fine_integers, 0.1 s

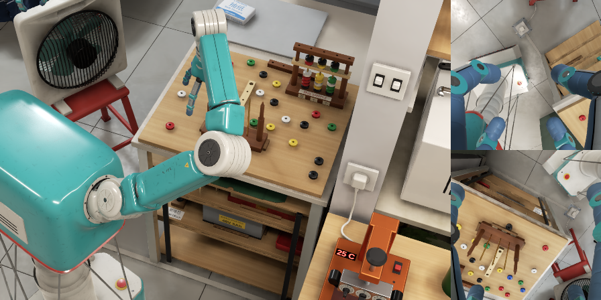R 347 -296 1198, 0 0 -100, 0 100 0, 126, tips 0 -73 123, 72 0 123, 0 72 123, -72 0 123. L 373 397 1130, 0 0 -100, 89 46 0, 62, tips 0 38 123, 38 0 123, 0 -38 123, -38 0 123. Base. Camera -563 -1020 2349, 52 38 -76, 61 -79 3
34729,-29567,119758,4,31392,-8,12610,0,-7254,12322,7236,0,12329,0,7236,12329,-7237,0,12328,37258,39681,113038,16385,26796,-60,6225,0,3797,12300,3770,0,12293,0,-3768,12294,-3769,0,12293,0,0,0

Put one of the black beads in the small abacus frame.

34738,-29707,119755,7,31403,-5,12610,0,-7253,12323,7235,0,12329,0,7235,12329,-7235,0,12329,37346,39646,112985,16378,26804,-54,6281,0,3822,12305,3804,0,12298,0,-3803,12299,-3804,0,12299,-1566,369,-733
